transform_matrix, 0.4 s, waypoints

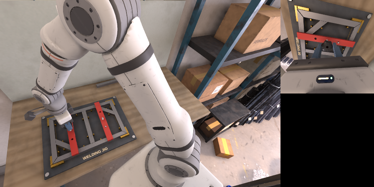R 470 224 89, 1 0 -100, 100 4 1, 37. Base. Camera 57 222 671, 46 -51 -73, -65 -76 12
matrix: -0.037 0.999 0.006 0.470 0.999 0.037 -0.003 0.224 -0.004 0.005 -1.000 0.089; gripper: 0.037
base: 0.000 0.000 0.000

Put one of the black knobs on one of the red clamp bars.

matrix: -0.036 0.999 0.005 0.470 0.999 0.036 -0.004 0.224 -0.004 0.005 -1.000 0.078; gripper: 0.027
base: -0.001 0.000 0.000
